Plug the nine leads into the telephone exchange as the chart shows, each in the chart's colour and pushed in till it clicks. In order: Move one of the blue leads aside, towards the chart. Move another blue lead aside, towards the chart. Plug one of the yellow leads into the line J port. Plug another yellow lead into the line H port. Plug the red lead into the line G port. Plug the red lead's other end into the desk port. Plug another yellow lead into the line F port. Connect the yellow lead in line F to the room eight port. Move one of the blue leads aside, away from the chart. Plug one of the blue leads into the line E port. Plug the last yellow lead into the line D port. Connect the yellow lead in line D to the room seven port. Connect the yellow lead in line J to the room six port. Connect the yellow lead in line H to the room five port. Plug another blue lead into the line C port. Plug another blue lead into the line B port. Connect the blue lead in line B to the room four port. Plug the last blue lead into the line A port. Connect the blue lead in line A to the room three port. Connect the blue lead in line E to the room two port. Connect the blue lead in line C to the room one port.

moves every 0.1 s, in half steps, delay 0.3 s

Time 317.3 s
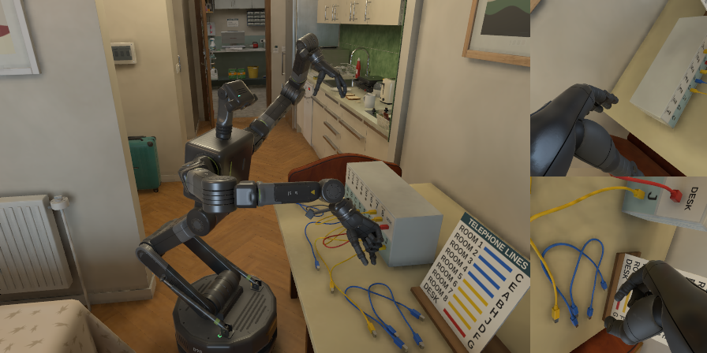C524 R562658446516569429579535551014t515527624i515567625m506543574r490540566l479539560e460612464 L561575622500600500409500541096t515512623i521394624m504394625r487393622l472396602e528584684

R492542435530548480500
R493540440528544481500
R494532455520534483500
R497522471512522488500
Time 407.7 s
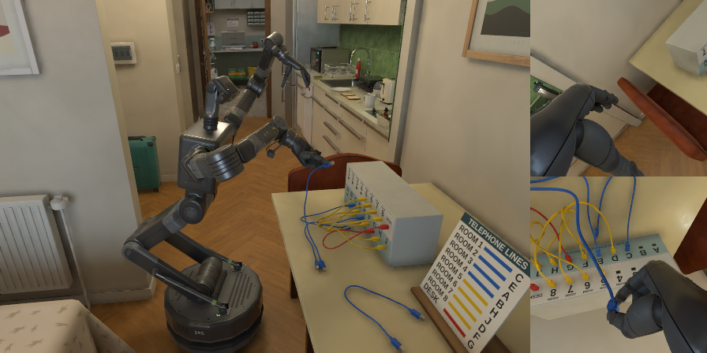C524 R548629554585513449512589543000t515536624i516556625m507545562r490543556l478542551e471598507 L531575683500600500401500516096t515512623i521394624m504394625r487393622l472396602e483585734

R512612572467500514500
R528612563471500507500e577546614
R546610555475500501500
R568594544485498500500
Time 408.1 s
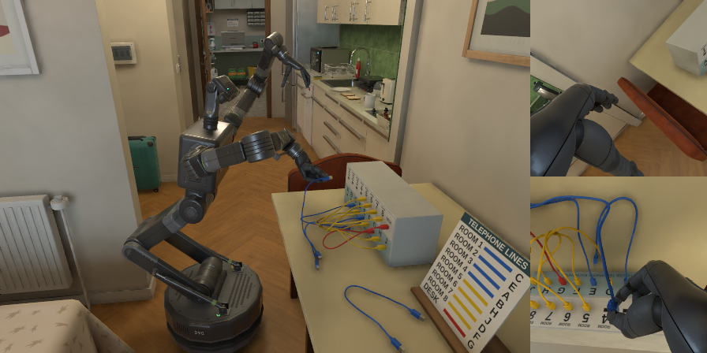C524 R551649570581512443499598518000t515536624i516556625m507545562r490543556l478542551e490598526 L531576683500600500401500516096t515512623i521394624m504394625r487393622l472396602e483585734

R583578531e533576559
R574550515500498500500e520570530
R550528506e511550515
R525512501
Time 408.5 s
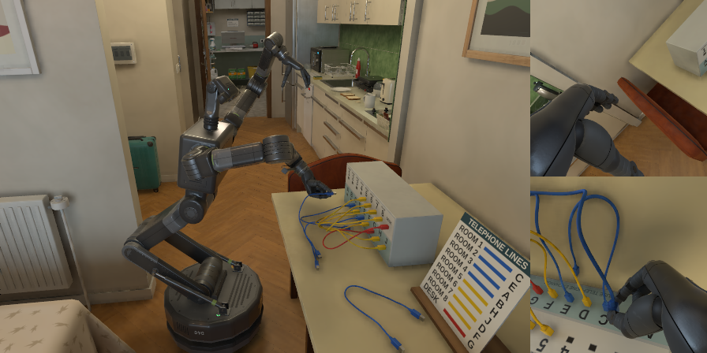C524 R563675583581503441496600499000t515536624i516556625m507545562r490543556l478542551e505615551 L531576683500600500401500516096t515512623i521394624m504394625r487393622l472396602e483585734

hold
hold
hold
hold
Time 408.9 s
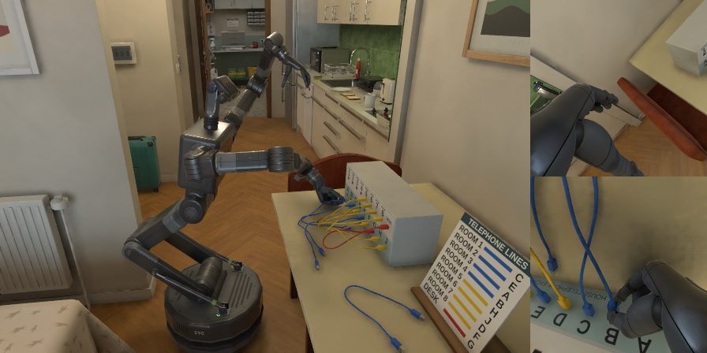C524 R573681585581503442496600499000t515536624i516556625m507545562r490543556l478542551e507621553 L531576683500600500401500516096t515512623i521394624m504394625r487393622l472396602e483585734

hold
R499498496
R498498494
hold
hold
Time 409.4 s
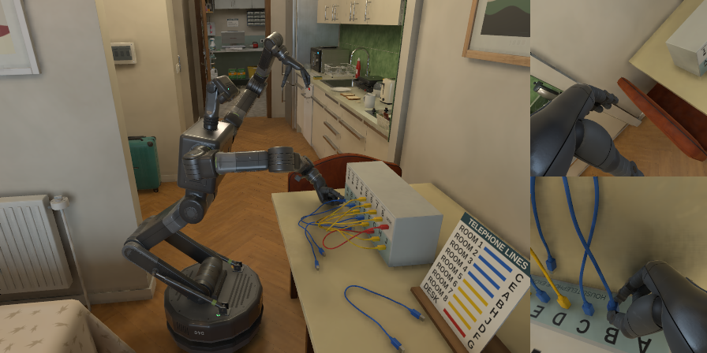C524 R573681585581503442496600500000t515536624i516556625m507545562r490543556l478542551e507621553 L531575683500600500401500516096t515512623i521394624m504394625r487393622l472396602e483585734

hold
R502496501506500500500
R507496504513500500500
R509496501511500501500
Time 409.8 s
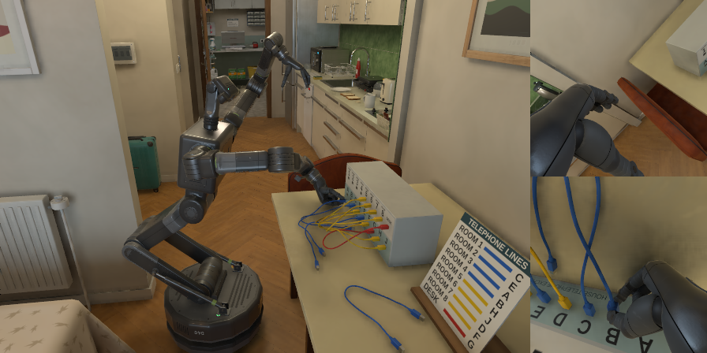C524 R573681584582503442496600500000t515536624i516556625m507545562r490543556l478542551e507621553 L531575683500600500401500516096t515512623i521394624m504394625r487393622l472396602e483585734

R508498500
R509498501
R509498501
R506498500
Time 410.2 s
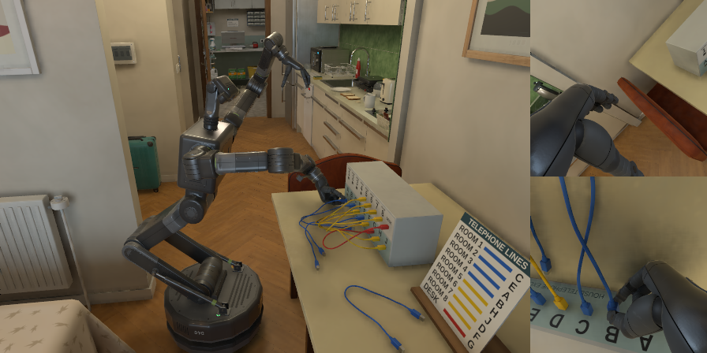C524 R574681585581507442495600506000t515536624i516556625m507545562r490543556l478542551e506621551 L531575683500600500401500516096t515512623i521394624m504394625r487393622l472396602e483585734

R504498499
hold
hold
hold
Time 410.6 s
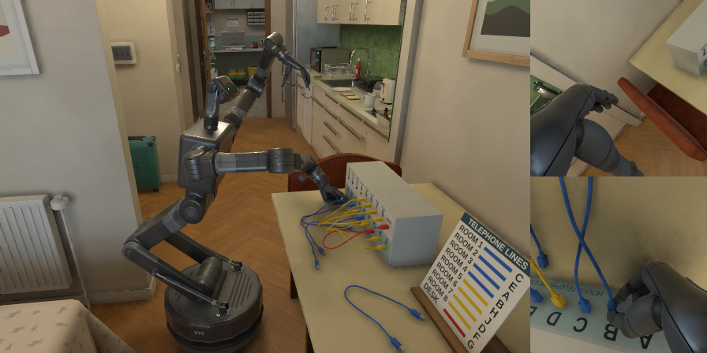C524 R577681585581507442495600506000t516536624i516556625m507545562r490543556l478542551e507622553 L531575683500600500401500516096t515512623i521394624m504394625r487393622l472396602e483585734

hold
R504498499501500502500t504536481i507465480
R508496500499500504500t505538479i508464478
R512496498499500504500i508463477
R512496498500500506500
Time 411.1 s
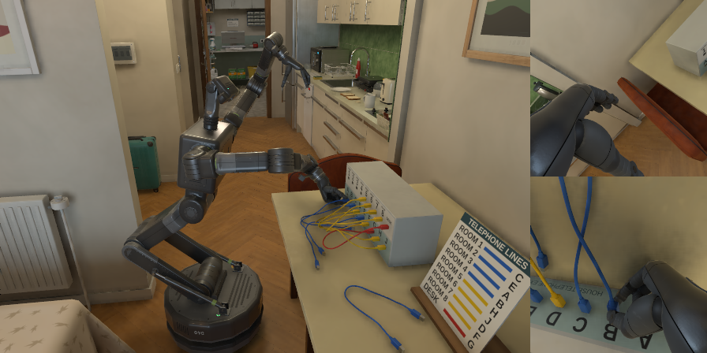C524 R577681585581508443495600506000t516536624i516556625m507545562r490543556l478542551e507622553 L531575683500600500401500516096t515512623i521394624m504394625r487393622l472396602e483585734

R513496500500498506500
R516494499500498506500
R518496499
R520496498501500502500
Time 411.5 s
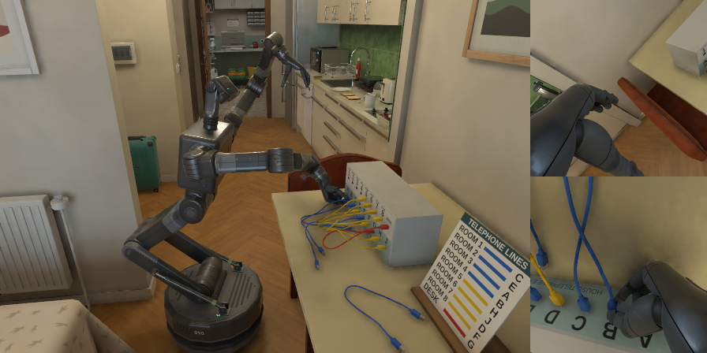C524 R578680585581511442490599506000t516537624i516557625m507545562r490543556l478542551e507622554 L531575683500600500401500516096t515512623i521394624m504394625r487393622l472396602e483585733

hold
R514496498500498500500t503536480
hold
hold
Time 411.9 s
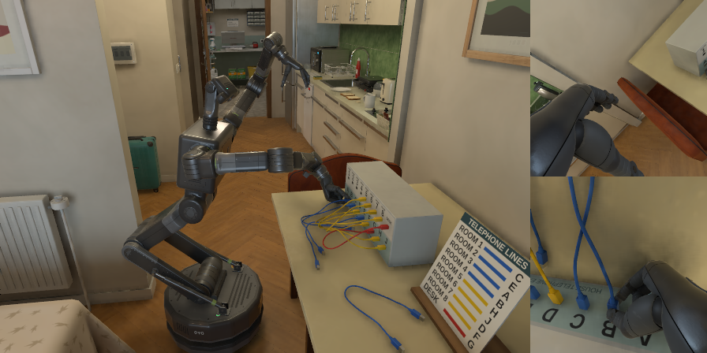C524 R579680586581513442488599505000t517538623i516557625m507545562r490543556l478542551e507623555 L530575683500600500401500516096t515512623i521394624m504394625r487393622l472396602e483585733

R503498497t502534482i508463478
R493498498t501525489i505472486
R493496498t500509497i501490497
Rt501500500i500501500
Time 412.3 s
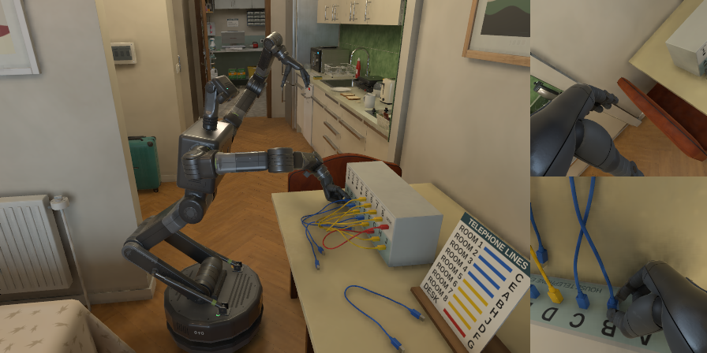C524 R579680586581514443487599505000t517538623i516558625m507545562r490543556l478542551e507623555 L530575683500600500401500516096t515512623i521394624m504394625r487393622l472396602e483585734

R496496499t501500500i500501500
Rt501499500i500501500
Rt501498499i500501499
Rt500494499i500505499m500500502r500499501l500499501
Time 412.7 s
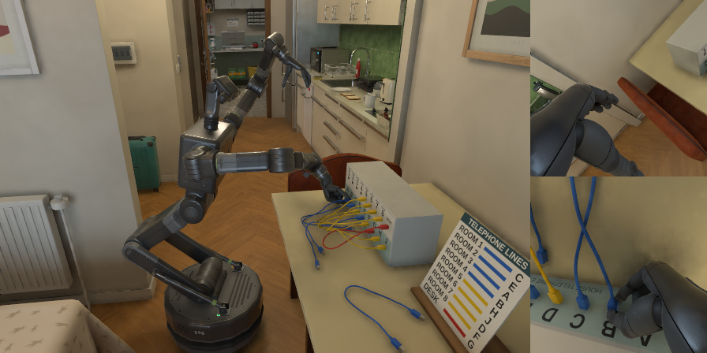C524 R579680586581513443487599505001t516536624i516559626m507545562r490543556l478542551e507622554 L531576683500600500401500516096t515512623i521394624m504394625r487393622l472396602e483585734

Rt499492500i499508499r500500503
Ri499506500m500499507r500499504l501498505
Rt499496501m500498508r500497505l501499504
Ri500500501r500498506
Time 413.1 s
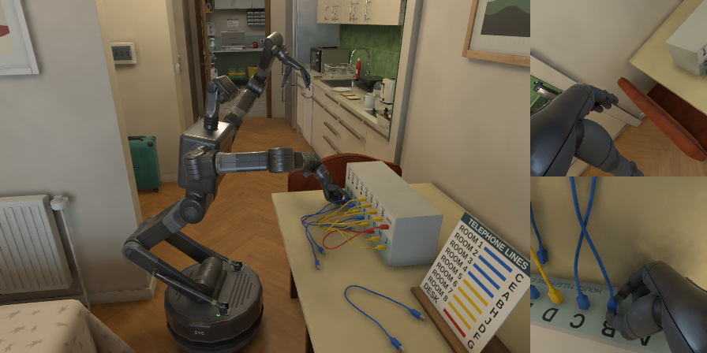C524 R579680586581513443487599505005t517534623i516562625m507545563r490543556l478541551e507622554 L531575683500600500401500516096t515512623i521394624m504394625r487393622l472396602e483585734

Ri500499500m500501503r500500504l500500502
R494498500t499500500m500500502r500501503
R481494508m500500502r500500502l500500502
R464488517500498500500
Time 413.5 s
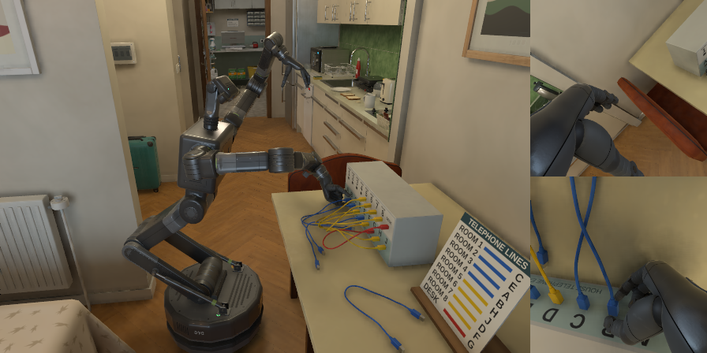C524 R579680586581513443487599505014t516527624i515568625m507543571r490540562l478540555e507622554 L531575683500600500401500516096t515512623i521394624m504394625r487393622l472396602e483585734

R437470521500488500500m500500502l501500502e492468481
R415452518500476500500r500500501e483448457
R406434502500464500500
R404424488500454500500l500500501
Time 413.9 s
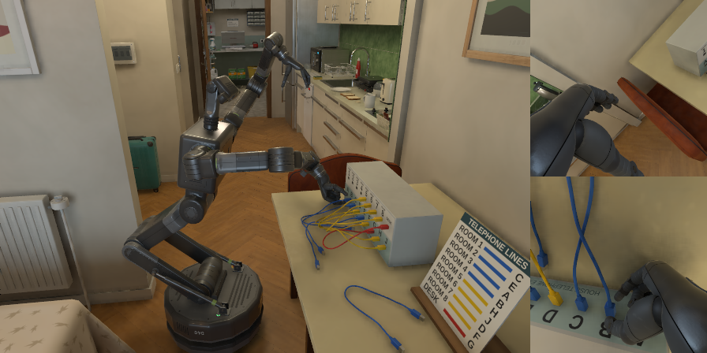C524 R575679588581513444487599505014t515527624i515567625m507543573r490541565l478540557e507621554 L531575683500600500401500516096t515512623i521394624m504394625r487393622l472396602e483585734

R406418481500452500500
R409420482500452500500
R424432486500458500500
R444450488500470500500
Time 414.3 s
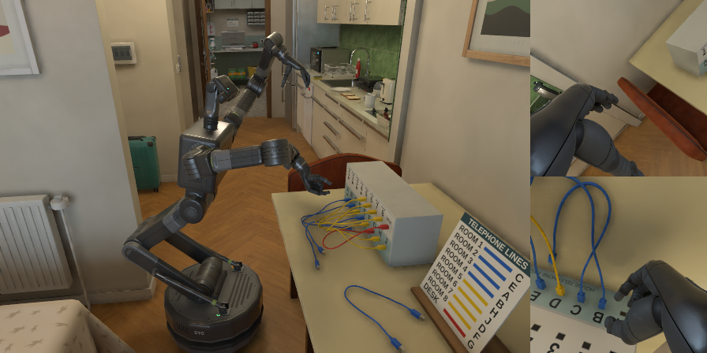C524 R557667590593513466486599502014t515527624i515567625m507543574r490541566l479539559e500609540 L531575683500600500401500516096t515512623i521394624m504394625r487393622l472396602e483585734

R470472492500484500500
R489490497
hold
hold
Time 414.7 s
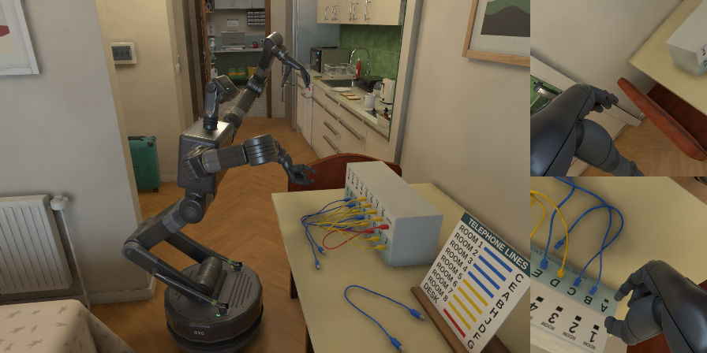C524 R541653588599513495487599498014t515527624i515567625m507543574r490541566l478539559e488600522 L531575683500600500401500516096t515512623i521394624m504394625r487393622l472396602e483585734

R500500485511510501500
R499502471523520501500
R499504456536530502500e476520461
R499506448544540501500
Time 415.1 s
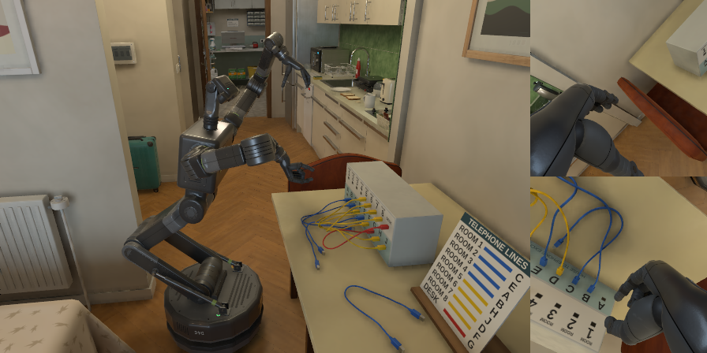C524 R540652588599514497486599498014t515527624i515567625m507543574r490541566l478539559e486600520 L531576683500600500401500516096t515512623i521394624m504394625r487393622l472396602e483585734

R499504444549544502500
R501502443549544502500
R503498443547544502500
R503498443547546502500
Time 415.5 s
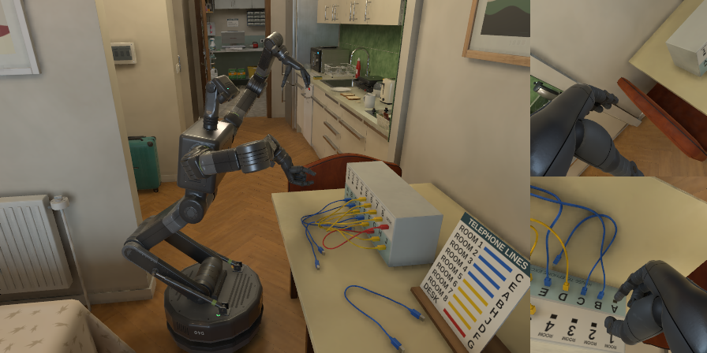C524 R540653579597517480488596524014t515527624i515567625m507543574r490541566l478539559e482604513 L531575683500600500401500516096t515512623i521394624m504394625r487393622l472396602e483585734

R503498441546548500500
R500498439544548501500
R500498439542546502500
R502498439542546500500
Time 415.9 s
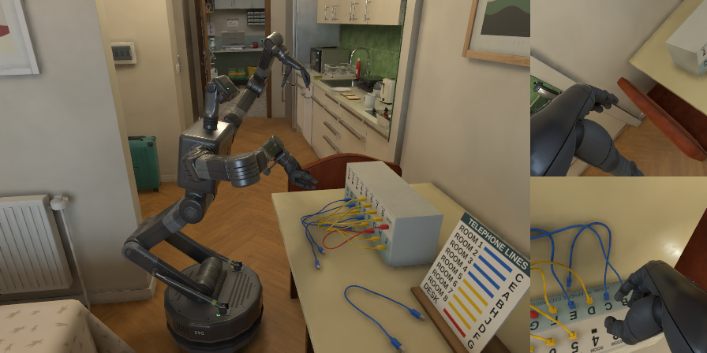C524 R540654566585530458500581559014t515527624i515567625m507543574r490541566l478539559e474611503 L531575683500600500401500516096t515512623i521394624m504394625r487393622l472396602e483585734

R503502441542548500500e458516473
R502504439542550500500e459514477
R503508436541550498500e461516481
R502512437539550498500
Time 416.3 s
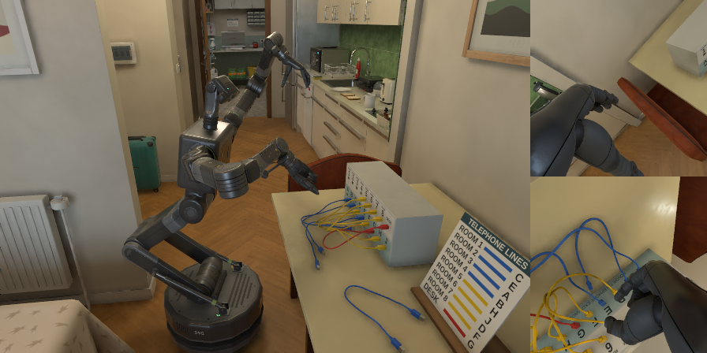C524 R540655552567548443525558577014t515527624i515567625m507543574r490541566l478539559e464616496 L531575683500600500401500516096t515512623i521394624m504394625r487393622l472396602e483585734

R499520435539550498500
R500526433539550497500
R502530430539552497500
R500534433536552495500
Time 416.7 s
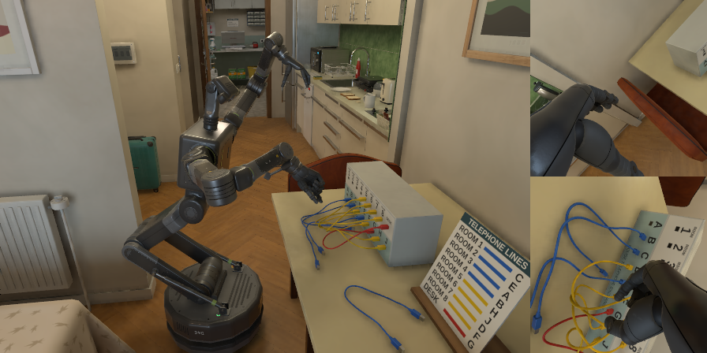C524 R540658537542568440558531575014t515527624i515567625m507543574r490541566l478539559e454621491 L531575683500600500401500516096t515512623i521394624m504394625r487393622l472396602e483585734

R500540433534552496500
R500542437532548494500
R497534451524536495500
R496522468515526495500
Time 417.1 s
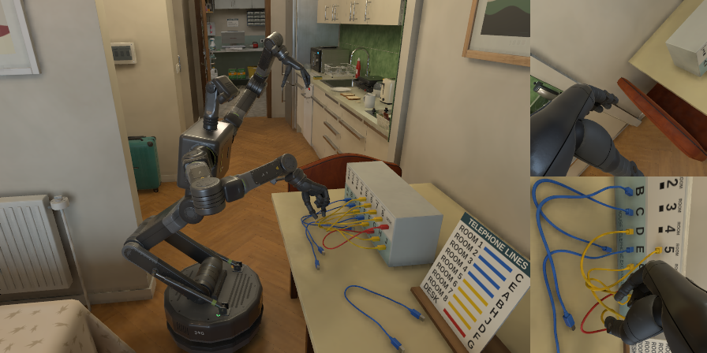C524 R540665524524582448582512556014t515527624i515567625m507543574r490541566l478539559e447625488 L531575683500600500401500516096t515512623i521394624m504394625r487393622l472396602e483585734

R498508486
R499500496502504499500
hold
hold
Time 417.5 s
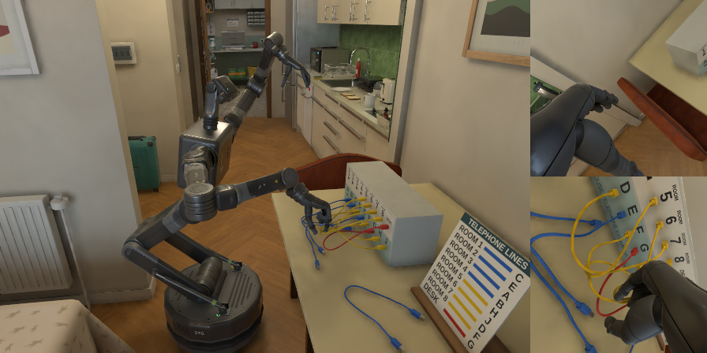C524 R540673514513590459595501532014t515527624i515567625m507543574r490541566l478539559e442628487 L531575683500600500401500516096t515512623i521394624m504394625r487393622l472396602e483585734

hold
hold
R499498502
R497498505
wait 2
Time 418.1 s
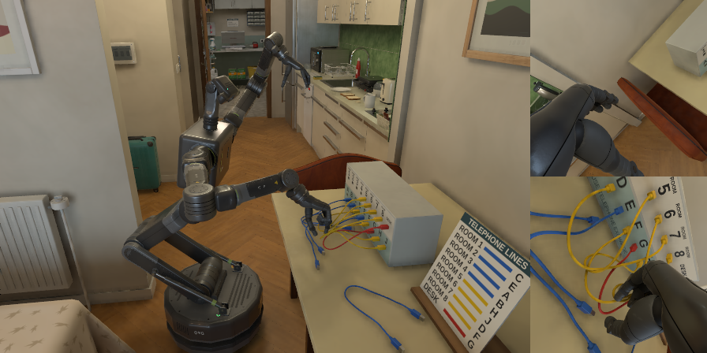C524 R540674513513591460595500530014t515527624i515567625m507543574r490541566l478539559e442628487 L531575683500600500401500516096t515512623i521394624m504394625r487393622l472396602e483585734

hold
R485500500493500496500
R472504498484500495500t501507499i501493499m499500499r500500499l500500499
R461508495477498492500t500501500i500498500m499500500r500499500l501500500
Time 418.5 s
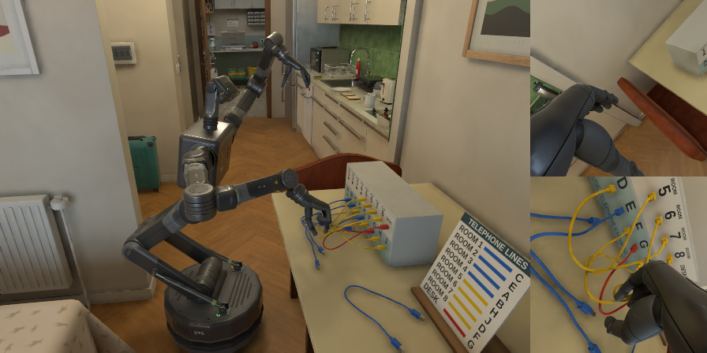C524 R540674514513591460595500531014t515527624i515567625m507543574r490541566l478539559e442628487 L531575683500600500401500516096t515512623i521394624m504394625r487393622l472396602e483585734

R457512496472498492500t500505499i500495499
R462520499472500490500t501513496i502488496m500500497r500500498l500500498
R475530499472500492500t500501500i500499500m500501500r500501500l500499500
R490538501477500492500t501506499i501494499m500500498r500501498l500500499
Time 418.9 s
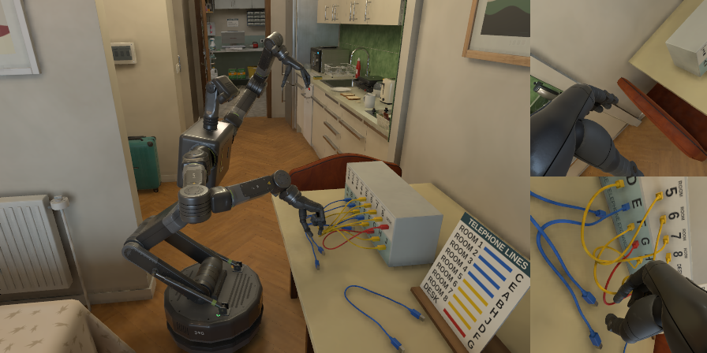C524 R533675512518582446595500531009t515530624i516563625m506543574r490540566l479539559e437630486 L531575683500600500401500516096t515512623i521394624m504394625r487393622l472396602e483585734

R503542503479500494500t499492503i498508503m500500502r500500501l500500502e523506501
R514536506484500495500l500500501e535508506
R525526505488500495500
R533516506493500498500
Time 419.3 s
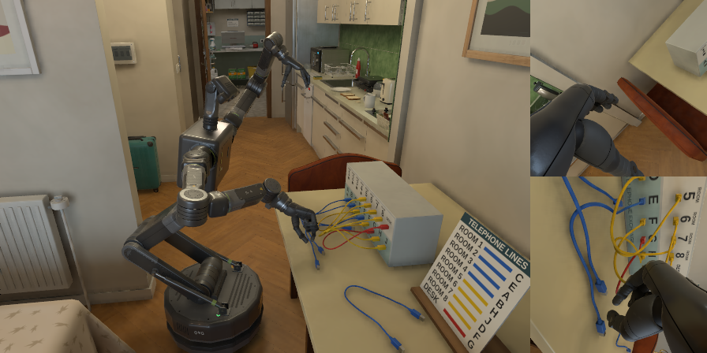C524 R530682512522572434595500531000t516536623i517557624m506543573r490541565l479539558e436632486 L531575683500600500401500516096t515512623i521394624m504394625r487393622l472396602e483585734

R539506505t500499500i500501500
R533508505
R522518504
R509518501
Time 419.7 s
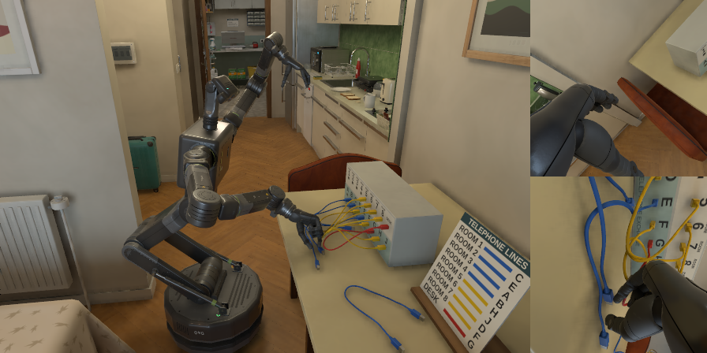C524 R536687513524565428595500531009t515530625i515563626m506543574r490540566l479539559e444634488 L531575683500600500401500516096t515512623i521394624m504394625r487393622l472396602e483585734

R500510500
R498504499i499502500
hold
hold
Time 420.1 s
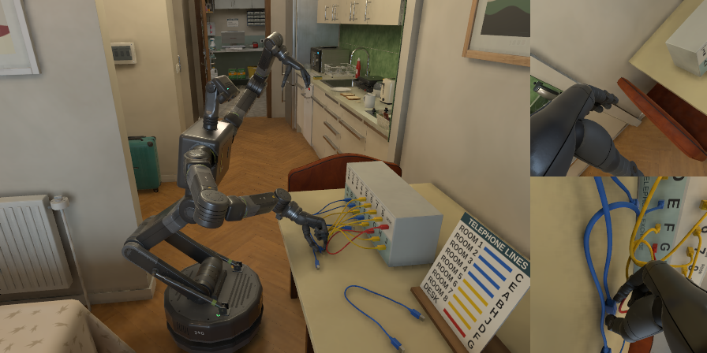C524 R540690513524566428595500531009t515529625i515563626m506543574r490540566l479539559e450635489 L531575683500600500401500516096t515512623i521394624m504394625r487393622l472396602e483585734

Rt500503500i500497500
Rt500506500i501495500
Ri501494500
Rt500505500i501494500
Rt500505500i500496500
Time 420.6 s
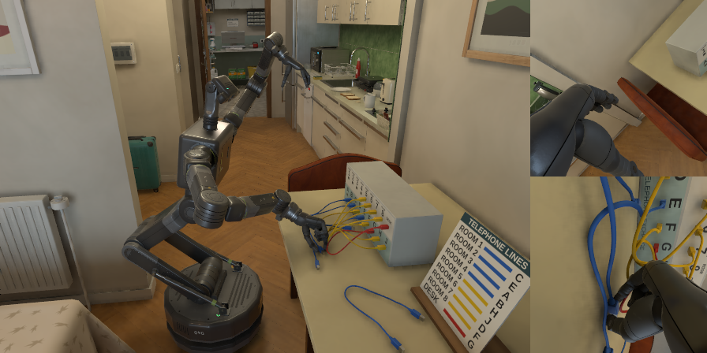C524 R540691513524566428595500531009t515530625i515564626m506543574r490540566l479539559e450636489 L531575683500600500401500516096t515512623i521394624m504394625r487393622l472396602e483585734

Rt501510497i502490497m500500499r500500499l500500499
R498498501t502522492i504479491m500500497r500500497l501500497
Rt503530487i505471486
Rm500500497r500500497l501501497
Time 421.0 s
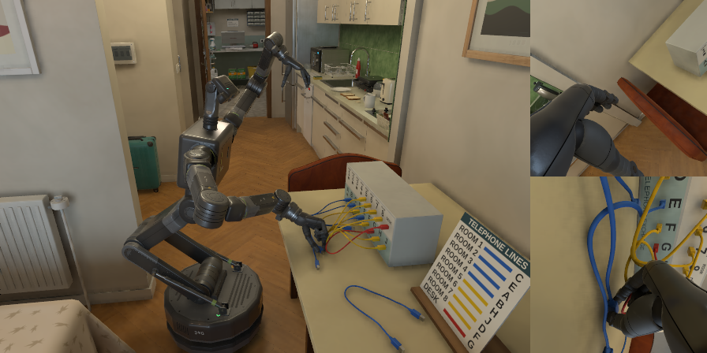C524 R540691513524566428595500532002t515535625i516559626m506543574r490540566l479539559e450636489 L531575683500600500401500516096t515512623i521394624m504394625r487393622l472396602e483585734

Rt505527488m500500497r500500497l501501497
Rm500500497
Rm500500497r500500497l500500498
hold
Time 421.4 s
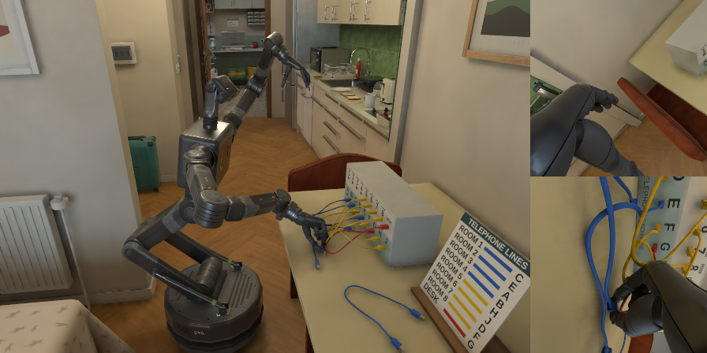C524 R540691513524565428595500531000t510538624i518557626m506543571r490540563l479539556e450636489 L531575683500600500401500516096t515512623i521394624m504394625r487393622l472396602e483585734

R496494501t508528488i504471486m500500497r500501497l500500498
R483478499t508529487i504470485m500500497l500501498
R466456498m500500497
R454432501m500501497r499501498
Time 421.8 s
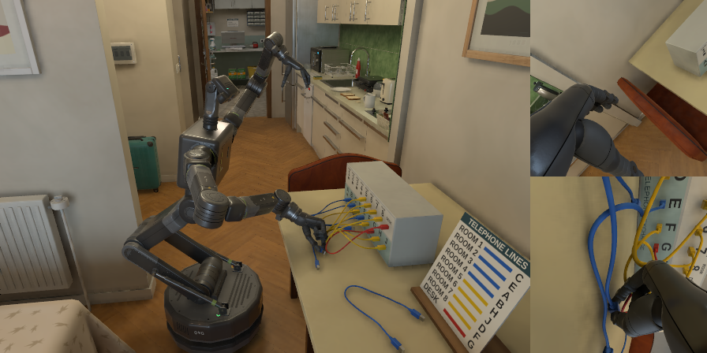C524 R540691513524566428595500531000t510538624i517557626m506544567r491540559l479540553e450636489 L531575683500600500401500516096t515512623i521394624m504394625r487393622l472396602e483585734

R456414505499496502500l500501499
R477402513495488512500r499501499
R501394523491478524500e511458503
R511402536485470534500
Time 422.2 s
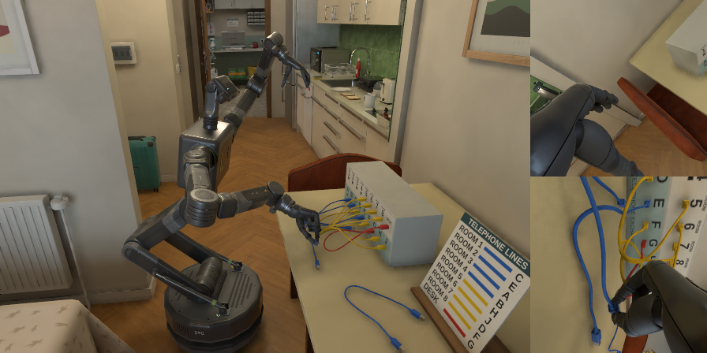C524 R533680513524566428595500532000t508538624i517556626m506544564r490541557l479541552e443633487 L531575683500600500401500516096t515512623i521394624m504394625r487393622l472396602e483585734

R510420547481464539500
R507446558477460541500
R505468565472458540500
R504486568469458537500e573460534
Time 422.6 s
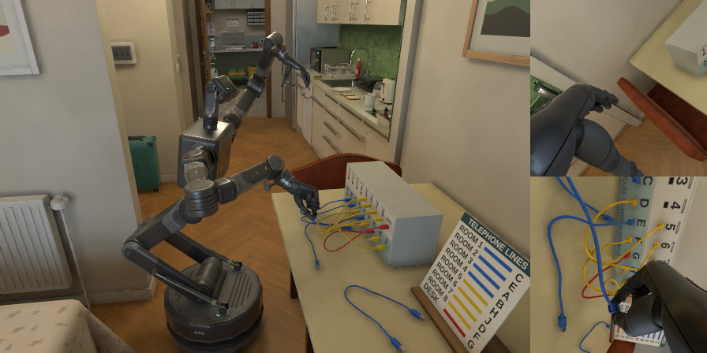C524 R533660519525564427586521547000t508538624i517556626m506545563r490542556l478542551e444625487 L531575683500600500401500516096t515512623i521394624m504394625r487393622l472396602e483585734

R503496570466458533500
R502500568466460531500
R504502568463460530500
R506502567460460527500
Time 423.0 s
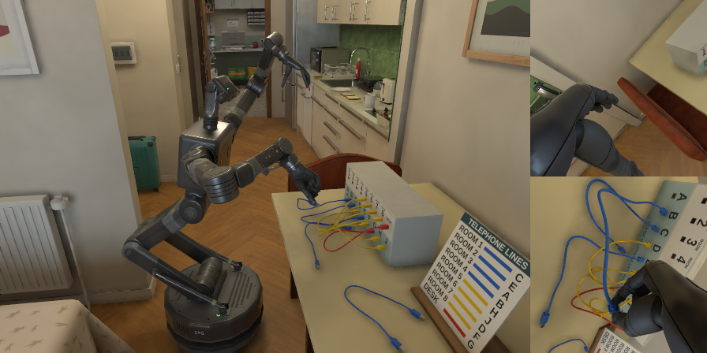C524 R534654533531556423557554562000t508538624i517556626m506545563r490542556l478542551e458617493 L531575683500600500401500516096t515512623i521394624m504394625r487393622l472396602e483585734

R508502567459460523500
R515502562458458519500
R527504553457458515500e555474565
R544506535455460512500e544480555
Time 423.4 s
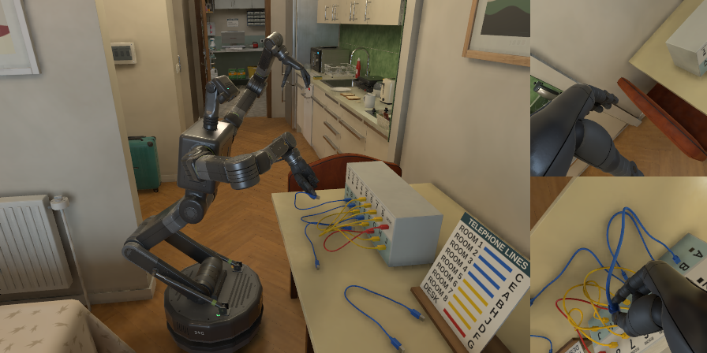C524 R536654547544541420525580555000t508538624i517556626m506545563r490542556l478542551e474611504 L531575683500600500401500516096t515512623i521394624m504394625r487393622l472396602e483585734

R562508519455460510500
R578512508456460507500
R589516502457462503500
R597520502469470501500
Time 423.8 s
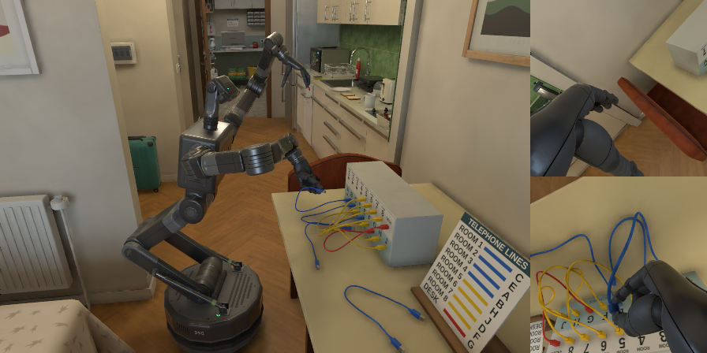C524 R545654557564521427502596529000t507538623i517556626m506545563r490542556l478542551e486606517 L531575683500600500401500516096t515512623i521394624m504394625r487393622l472396602e483585734

R594522505481482500500
R573518505491492499500t512529487r500501499
R547512504
R521504500502498499500
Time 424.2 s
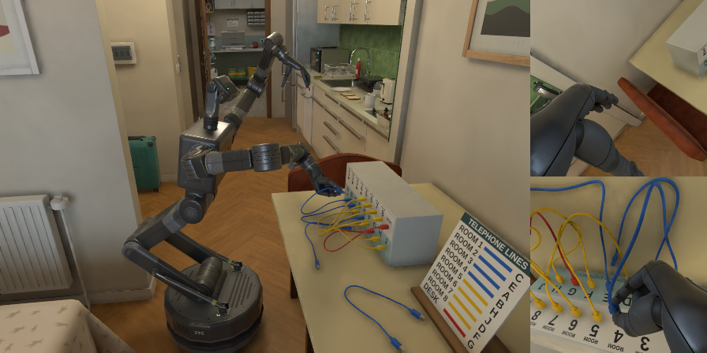C524 R566658559580505440495600502000t507538623i517556626m506545563r490542556l478542551e493608526 L531575683500600500401500516096t515512623i521394624m504394625r487393622l472396602e483585734

hold
hold
hold
R499498498
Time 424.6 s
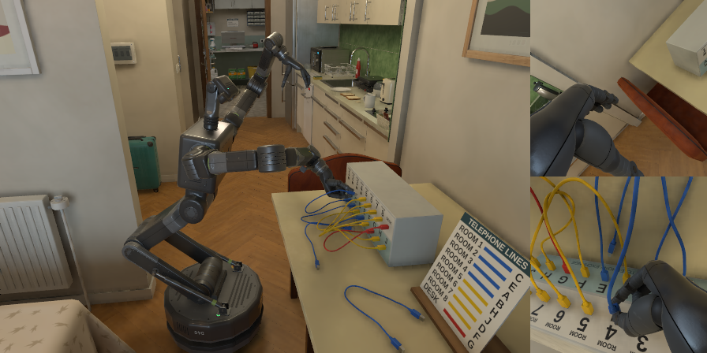C524 R575660560582503442495600499000t507538623i518556626m506545563r490543556l478542551e497611531 L531576683500600500401500516096t515512623i521394624m504394625r487393622l472396602e483585734

hold
R498498499504500499500
R498496499511500495500
R499496498519500492500e491498484
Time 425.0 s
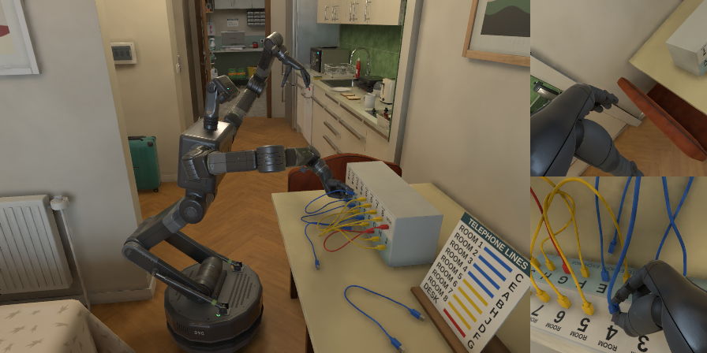C524 R575660560582503442495600500000t507538623i518556626m506545563r490543556l478542551e497611531 L531575683500600500401500516096t515512623i521394624m504394625r487393622l472396602e483585734

R499496498522500491500
R499496496523500493500
R499496498523500493500
R501496498524500490500
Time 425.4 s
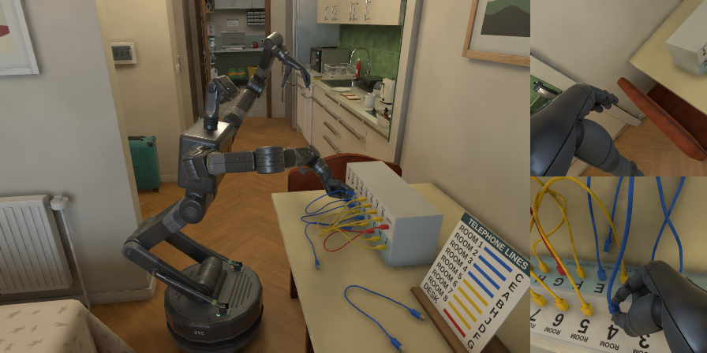C524 R575660560582506443500599511000t507538623i518556626m506545563r490543556l478542551e495611527 L531575683500600500401500516096t515512623i521394624m504394625r487393622l472396602e483585734

R501496498524500490500
R499496498522500491500
R499496498522500491500
R499496498523500493500t513529487
